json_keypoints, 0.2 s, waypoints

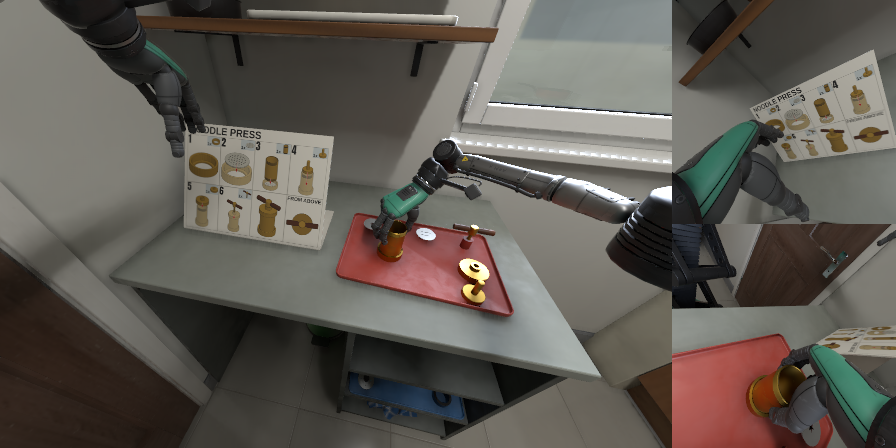R 546 -266 69, 1 2 -100, -13 99 2, 47, tips 12 14 124, 25 76 125, 5 77 124, -10 43 56, -22 42 51. L 586 139 319, 0 0 -100, -100 0 0, 96, tips 15 12 123, 21 -106 124, 4 -106 125, -13 -107 122, -28 -104 102. Base. Camera 159 -18 450, 76 -18 -63, -21 -98 4
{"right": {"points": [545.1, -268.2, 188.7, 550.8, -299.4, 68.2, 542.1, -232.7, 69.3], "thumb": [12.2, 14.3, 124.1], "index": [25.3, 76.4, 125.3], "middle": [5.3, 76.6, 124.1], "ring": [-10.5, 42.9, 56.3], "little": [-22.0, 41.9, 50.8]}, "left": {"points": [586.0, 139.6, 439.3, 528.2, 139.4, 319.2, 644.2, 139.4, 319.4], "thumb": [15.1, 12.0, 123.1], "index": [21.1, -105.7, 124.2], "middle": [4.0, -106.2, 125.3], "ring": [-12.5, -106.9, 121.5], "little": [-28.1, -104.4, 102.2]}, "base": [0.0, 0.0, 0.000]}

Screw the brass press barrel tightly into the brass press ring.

{"right": {"points": [547.4, -268.6, 186.9, 553.6, -292.3, 66.5, 543.8, -240.8, 67.4], "thumb": [19.4, 55.5, 111.9], "index": [21.8, 56.9, 121.2], "middle": [5.9, 57.1, 119.1], "ring": [-10.7, 42.7, 55.6], "little": [-21.5, 41.5, 51.1]}, "left": {"points": [588.9, 138.2, 438.1, 530.9, 138.2, 318.1, 646.9, 138.2, 318.1]}, "base": [-0.1, 0.1, 0.000]}
